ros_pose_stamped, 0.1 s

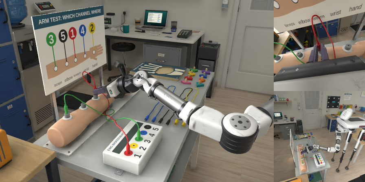R 952 255 130, 93 12 -36, 13 -99 1, 11. Base. Camera 349 920 540, 48 -77 -42, -85 -53 0
pose: {position: {x: 0.9522, y: 0.2552, z: 0.1299}, orientation: {x: -0.823, y: -0.056, z: -0.564, w: 0.033}}
gripper: {position: 0.0105}
base: {forward: 0.0000, left: 0.0000, turn_left: 0.000}

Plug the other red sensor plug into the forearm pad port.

pose: {position: {x: 0.9525, y: 0.2552, z: 0.1152}, orientation: {x: -0.833, y: -0.058, z: -0.549, w: 0.031}}
gripper: {position: 0.0000}
base: {forward: 0.0001, left: -0.0001, turn_left: 0.000}
